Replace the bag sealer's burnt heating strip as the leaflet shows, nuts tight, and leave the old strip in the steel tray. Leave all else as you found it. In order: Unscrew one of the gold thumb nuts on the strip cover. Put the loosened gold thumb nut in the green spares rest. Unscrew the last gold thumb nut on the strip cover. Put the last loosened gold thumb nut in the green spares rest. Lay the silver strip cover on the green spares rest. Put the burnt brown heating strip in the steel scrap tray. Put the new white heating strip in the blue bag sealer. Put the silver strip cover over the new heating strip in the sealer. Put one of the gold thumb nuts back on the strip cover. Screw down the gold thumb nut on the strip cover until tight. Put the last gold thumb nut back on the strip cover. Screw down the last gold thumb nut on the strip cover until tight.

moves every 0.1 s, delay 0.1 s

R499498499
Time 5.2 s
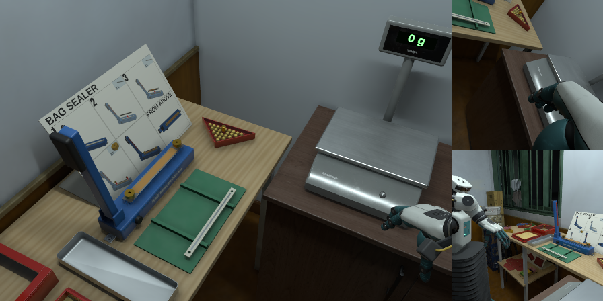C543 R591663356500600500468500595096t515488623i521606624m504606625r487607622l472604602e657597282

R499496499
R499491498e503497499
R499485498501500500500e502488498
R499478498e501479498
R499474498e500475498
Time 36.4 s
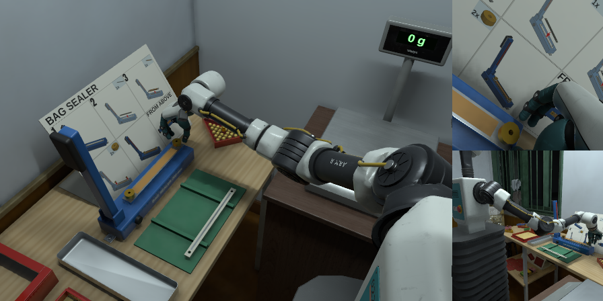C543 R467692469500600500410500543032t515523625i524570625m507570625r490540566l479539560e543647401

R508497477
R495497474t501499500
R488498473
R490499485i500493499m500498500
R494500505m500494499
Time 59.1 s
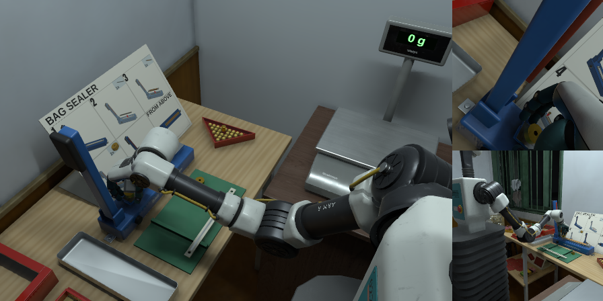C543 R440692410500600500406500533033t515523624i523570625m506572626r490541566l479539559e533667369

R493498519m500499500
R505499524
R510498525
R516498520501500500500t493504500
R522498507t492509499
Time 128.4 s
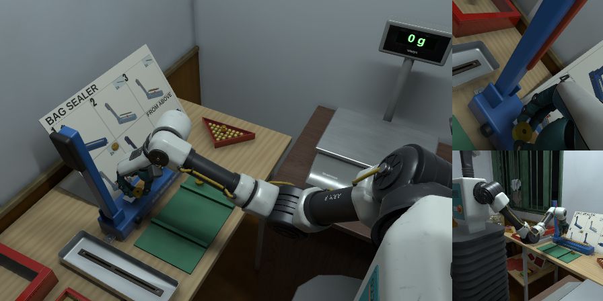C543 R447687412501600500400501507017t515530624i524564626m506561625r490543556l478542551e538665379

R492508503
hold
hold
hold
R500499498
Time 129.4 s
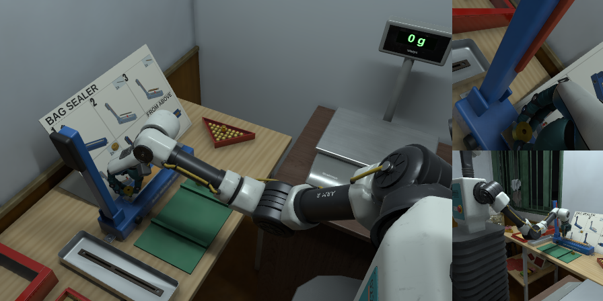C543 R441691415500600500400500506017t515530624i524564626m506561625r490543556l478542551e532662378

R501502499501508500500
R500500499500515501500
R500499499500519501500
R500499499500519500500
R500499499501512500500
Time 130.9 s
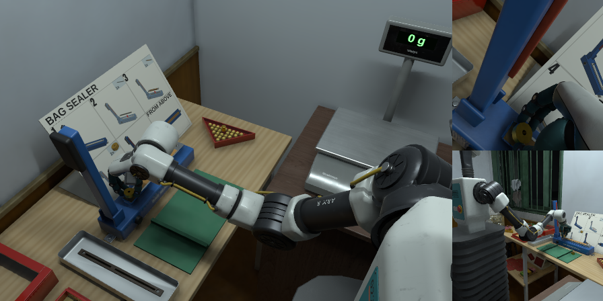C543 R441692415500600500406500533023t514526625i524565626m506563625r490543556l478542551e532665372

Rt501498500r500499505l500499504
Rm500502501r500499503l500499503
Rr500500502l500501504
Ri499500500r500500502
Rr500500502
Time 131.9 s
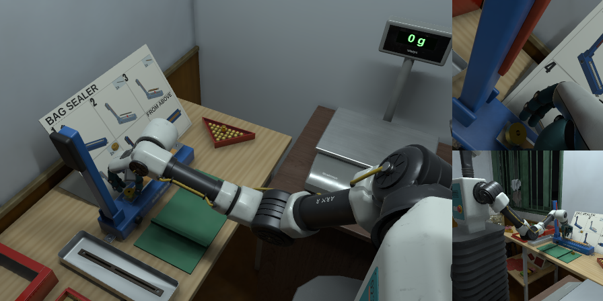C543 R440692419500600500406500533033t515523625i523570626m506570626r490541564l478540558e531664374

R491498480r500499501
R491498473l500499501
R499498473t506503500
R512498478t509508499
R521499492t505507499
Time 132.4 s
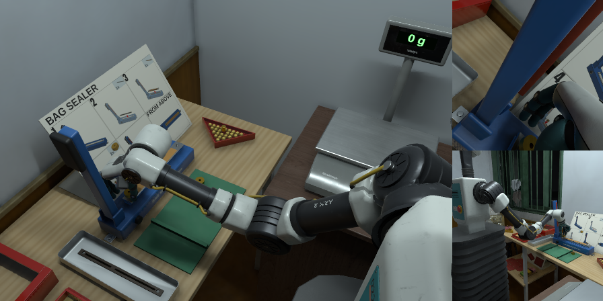C543 R438692411500600500406500533035t514521625i523570626m506570626r490540566l478539560e528664369

R519499509t500502500
R514498521t499499500
R512499526t498499500m500496499
R503499523t499499500m500494498
R489499517i499495499m500498499
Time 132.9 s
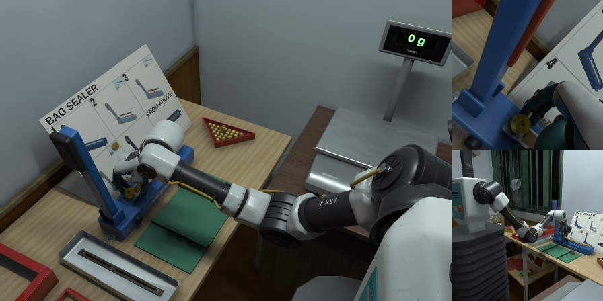C543 R444692418500600500406500533033t515524624i524573626m506570625r490540566l478539560e536666376

R480498504i500496499
R481498488i500499500m500501500
R487498477
R491498473i500501500
R499498474t507504500
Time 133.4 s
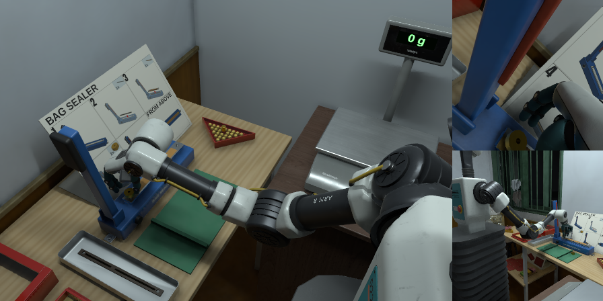C543 R438692416500600500406500533037t508518624i524570625m506570625r490540566l478539560e529663373

R512498479t510508500
R521499493t505507499
R520499509t500501500
R514498521
R512499526
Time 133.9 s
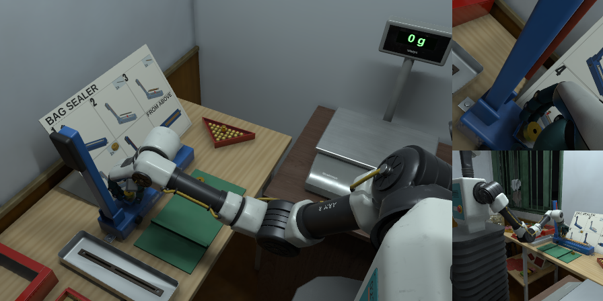C543 R442692412499600500406499533033t516524624i524570625m507575626r490540566l478539560e534667370

R504499522m499495499
R489499517i499496500m500498500
R480497504i499496500
R481497489i500499500
R488498477m500501500
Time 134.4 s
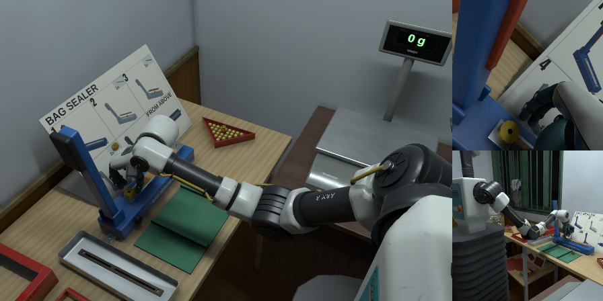C543 R439692419500600500406500533032t514523625i523570626m506570625r490540566l478539560e530663374

R491498473
R499498474t507503500
R512498479t509508500
R521499493
R520499509t500501500
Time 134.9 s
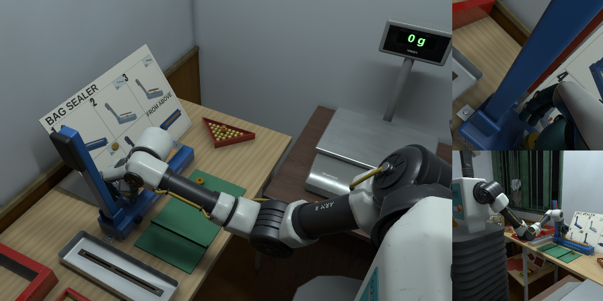C543 R440692409500600500406500533032t516523625i524570625m506571625r490540566l478539560e530666368

R514498521
R512499526m499496499
R503499522m499494499
R489499517m500498500
R480498504i499496499
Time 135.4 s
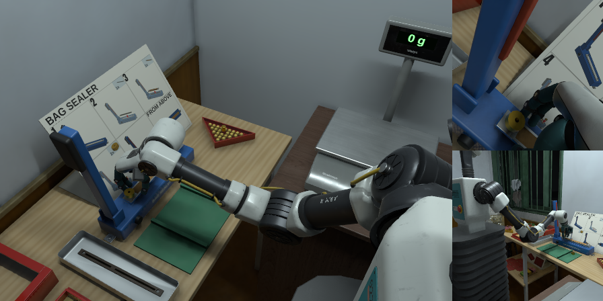C543 R444692419500600500406500533032t516524625i524571626m506570625r490540566l478539560e536666375

R482498489i500499500
R488498478
R491498473
R499498473
R512498479t509508500
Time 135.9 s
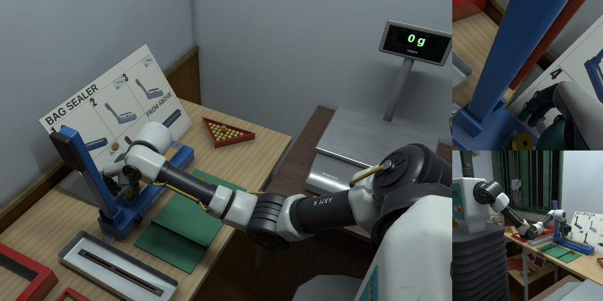C543 R437692413500600500406500533038t510517625i524570625m506570625r490540566l478539560e528664371

R521498493t504506499
R520499509t500501500
R514498521
R512499526
R503499523
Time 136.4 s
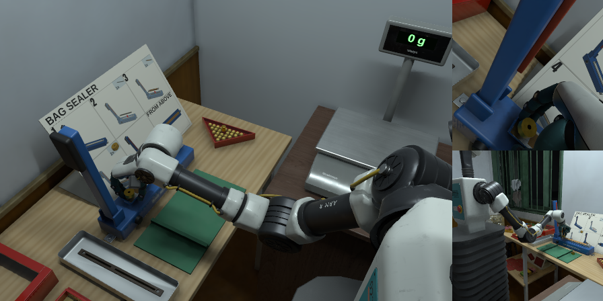C543 R443692414499600500405499533035t515523625i525573626m507573626r490540566l478539560e535667372

R489499517
R480498504i499496499
R481497489i500499500
R488498478
R491498473i500501500
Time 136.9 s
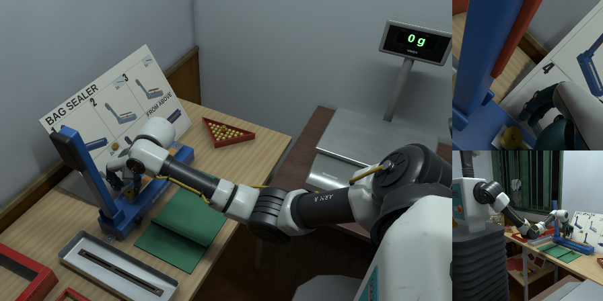C543 R438692417500600500406500533035t509520625i524570626m506570625r490540566l478539560e529663373

R499498473t507503500
R512498479t509508499
R521499493
R520499509t500501500
R514498521
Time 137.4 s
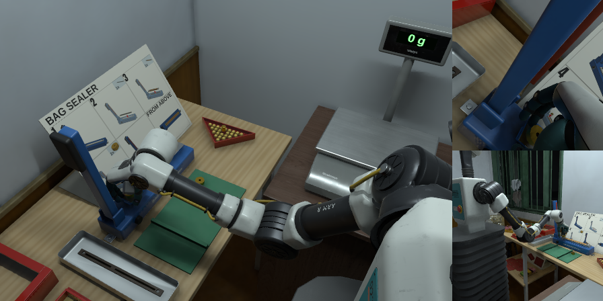C543 R442692410499600500406499533032t517524624i524570625m507572626r490540566l478539560e533667369

R512499526
R503499522m499495498
R489499517i499495499m500498499
R480498504m500500501
R482497489i500499500m500501501
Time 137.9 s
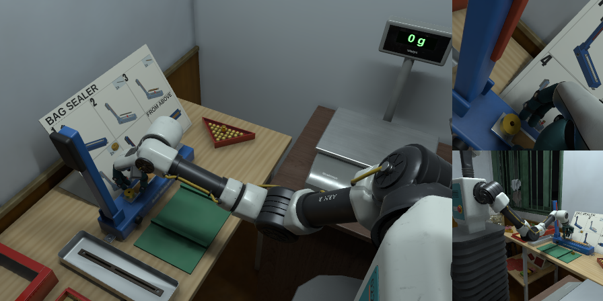C543 R442693420500600500406500533032t515523625i524570625m506570625r490540566l478539560e534664376

R488498478
R491498473
R499498473
R512497478t509508499
R521498493
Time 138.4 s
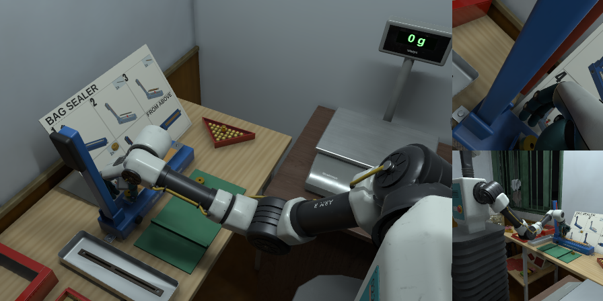C543 R438692411500600500406500533034t514521625i524570625m506571626r490540566l478539560e529665369

R520499509t500501500
R514499521
R512499526
R504499517m499494498
R493499500
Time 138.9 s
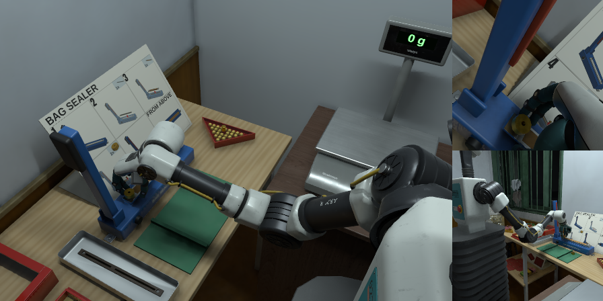C543 R444693418500600500406500533034t515523624i525574626m506571626r490540566l478539560e536666375

R486498488i499495500m500499500
Ri499497500m500501500
Ri499500500
Ri500501500
hold
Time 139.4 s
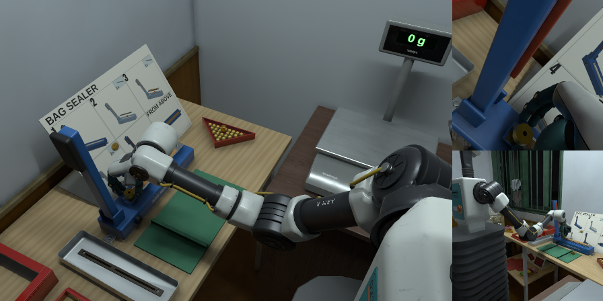C543 R441692415500600500406500533032t515523624i523569625m506570625r490540566l478539560e532665372

hold
hold
R498498510
R495498518
R493498509
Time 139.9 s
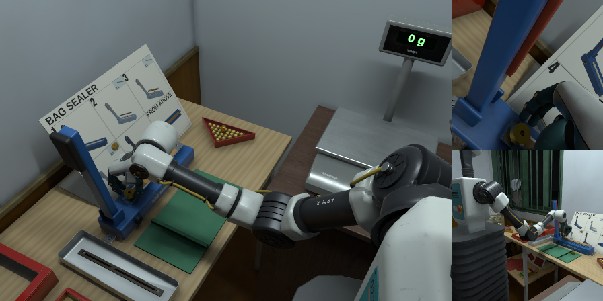C543 R440693417500600500406500533032t515523624i524570626m506570625r490540566l478539560e532665373

R492499489
R492498475
R494498472
R504498474500500500500t508505500
R516498483t508508500
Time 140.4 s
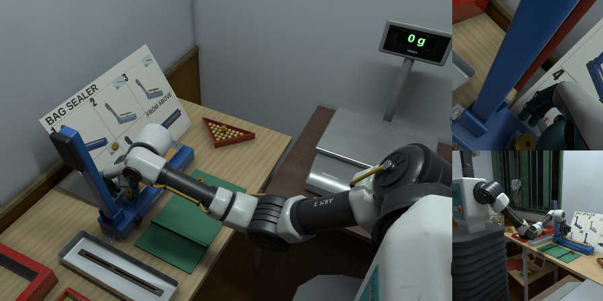C543 R437693412500600500406500533036t512519625i524570626m506571625r490540566l478539560e529664370

R521498501t502503500
R517499516t499500500
R513498525
R509499525m500495499
R497499520m500496500
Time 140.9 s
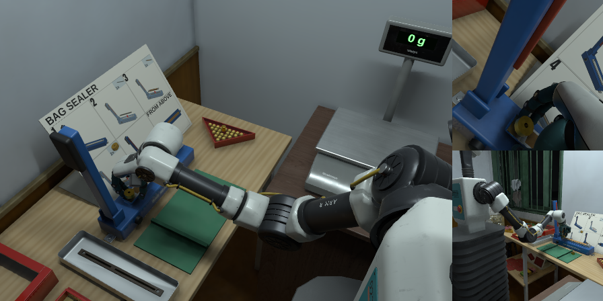C543 R444692416500600500406500533035t515524625i525575626m506572625r490540566l478539560e535667373

R483498511i499495499m500499500
R479497496
R484498482
R491499475
R494498473i500501500
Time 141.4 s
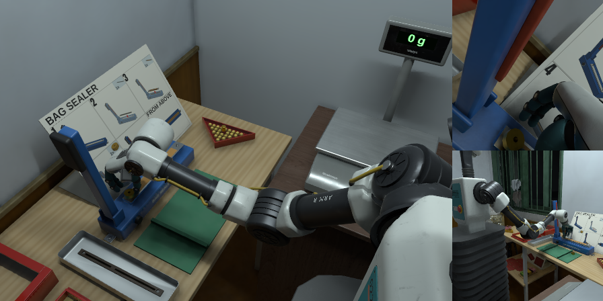C543 R438693417501600501406501533034t508520624i524570625m506570625r490540566l478539560e529663373

R505498476t509506500
R517498484t508508499
R522499501t503503499
R517498515t499500500
R512498524
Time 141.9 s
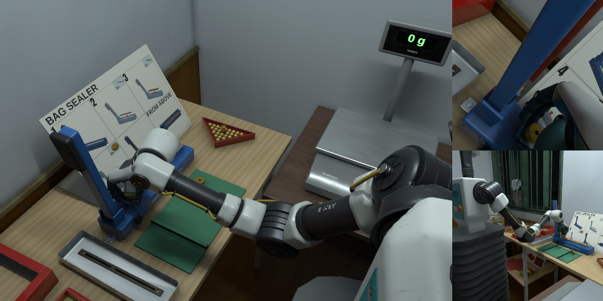C543 R442692411500600500406500533033t517524624i524571625m507574626r490540566l478539560e533668369

R509500525
R496499521i499497500m500495499
R483498512i499495499m500499500
R479497496i500498500
R485498482m500501500
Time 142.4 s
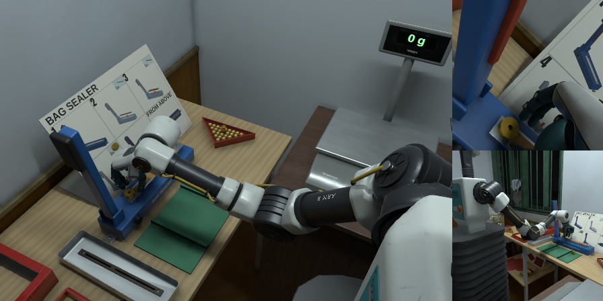C543 R440693420500600500406500533031t515523624i524570625m506569625r490540566l478539560e532663376

R491498474
R494498473
R505498476t509505500
R517498484t508508500
R522499501t502503500
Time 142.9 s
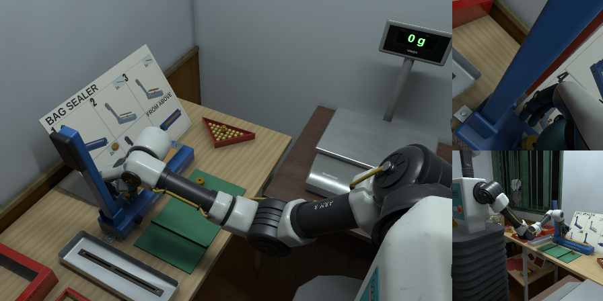C543 R439693410500600500406500533033t515522624i524570626m506570625r490540566l478539560e529665368

R517499516t499500500
R512499525
R509499525m499495499
R497499520m499495499
R484498512m500499500
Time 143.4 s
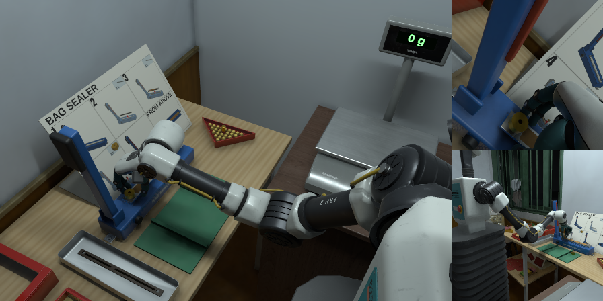C543 R444693418500600500406500533034t515523624i525573626m506570625r490540566l478539560e536666374

R479497496
R484498483
R490499474m500501500
R494498473
R505498475t509506500
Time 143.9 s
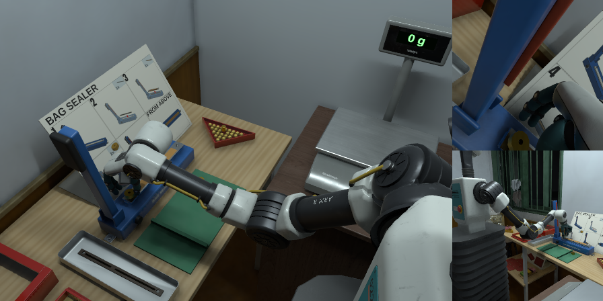C543 R438693415501600500406501533038t508517624i524570626m506570625r490540566l478539560e529663372

R517498484t508508500
R522499501t502503500
R517498516t499500500
R512498525
R509499526m499494499
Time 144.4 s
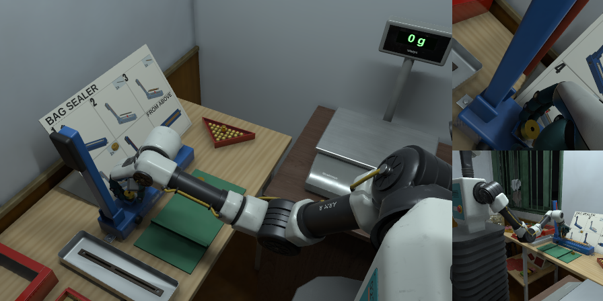C543 R443693413500600500406500533034t516524625i524571626m507575626r490540566l478539560e534667371

R497499521m500495499
R483498512m500499500
R479497496
R485498482m500501500
R490499474
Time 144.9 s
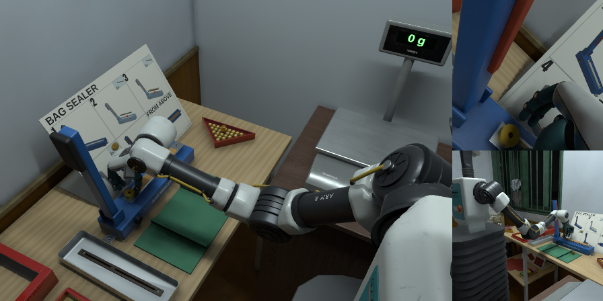C543 R439693419501600500406500533032t514523624i524570626m506570625r490540566l478539560e530663375

R494499472
R505498475t509505500
R517498485t508508499
R521498502t502503500
R517498516t499500500
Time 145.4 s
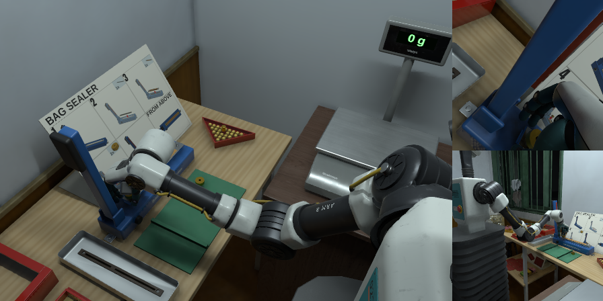C543 R441693409500600500406500533031t517524624i524570626m506570625r490540566l478539560e531667368

R512498524
R509499526m499495499
R497499520m499495499
R484499512m500499500
R479497496
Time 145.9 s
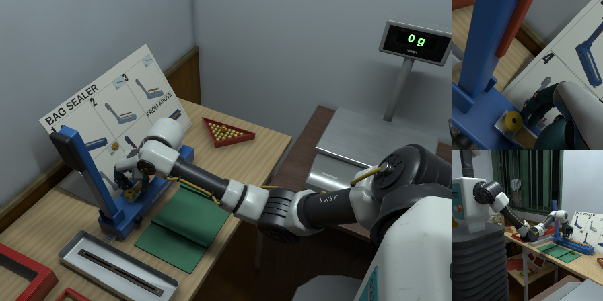C543 R442693420500600500406500533031t516523624i524570626m506569625r490540566l478539560e532664375

R485497483
R491498475
R494498472
R505498474t511504501
R516498480t514507500
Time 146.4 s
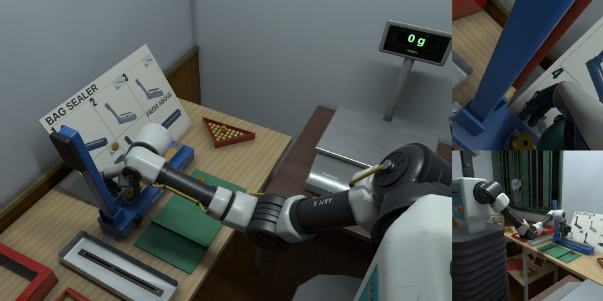C543 R437693412500600500406500533037t510518624i524570626m506570625r490540566l478539560e528664370

R521499500t504504500
R517499516t499500500
R512498526
R510499526
R499498510m499495499
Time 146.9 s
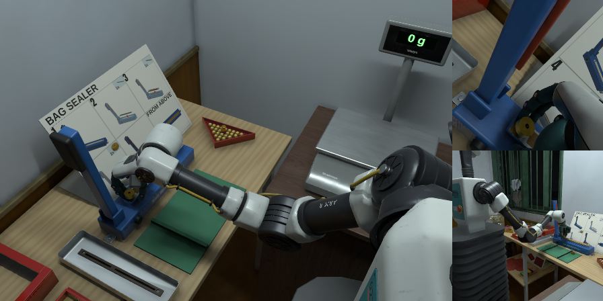C543 R444693415500600500405500533035t516523625i525574626m507572626r490540566l478539560e535667373

R489498493500498500500t499500500m500499500
R487497487500485500500i499497499
R493498492500472500500
R499498499500463500500
R502498501500461500500i500501501
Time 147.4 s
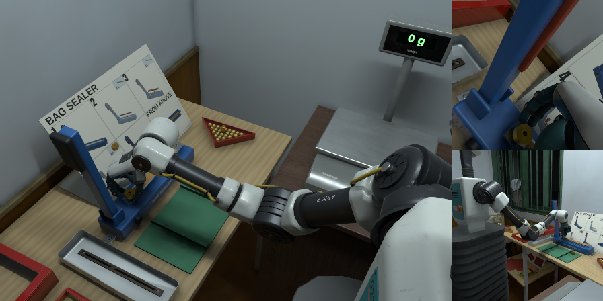C543 R440693414501600500400501509031t515523625i523569625m506570625r490540566l478539560e532664375

R502497501500460501500
R501497499499463501500
R501497498499475501500
hold
hold
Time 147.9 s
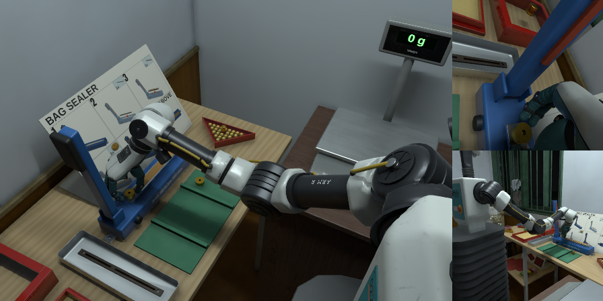C543 R441693415500600500411500455032t515523625i523570626m506570625r490540566l478539560e527654384

R501497499
hold
Rt500506500i500493500m500495500
hold
Rt500505500i500492499m500494500
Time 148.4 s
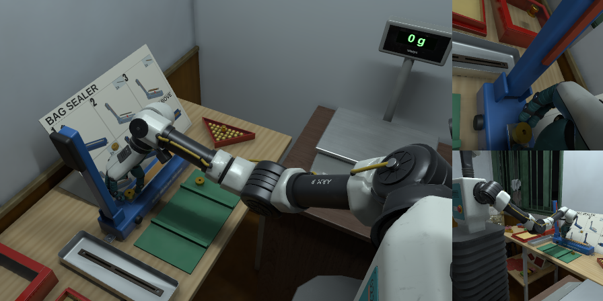C543 R441693415500600500411500455026t515526625i523567626m506567626r490540566l478539560e527653384

Rt500501500i500497499m500494500
Rm500494499
Rt500500499m500497499
Rt501515496i499492498m499495497r500501499l501501499
Rt502525492i498487496m499490495r500500497l501500497
Rt503527491i498486495m499489495l501500497
R501498499501501500500r500500497l501500497
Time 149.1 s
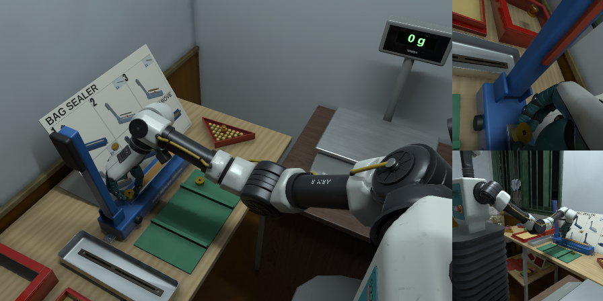C543 R441693415500600500410500455018t515529624i524564626m506561625r490540564l479539558e527654384

R501498499501508500500i498485495r500500497l501500497
R501498499501515500500t503526490m500489495r500500497
R501498499500520500500t503527490i497484495r500500497l500500498
R501498499500521500500r500501497l500500498
R501498499500521500500t506527489l500501498
